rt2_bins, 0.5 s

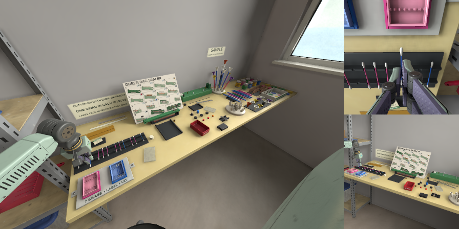R 713 139 56, 25 0 -97, 0 100 0, 1. Base. Camera 231 -44 557, 69 -41 -59, -51 -86 0

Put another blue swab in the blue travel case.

0 63 69 127 128 128 128 255 128 128 128
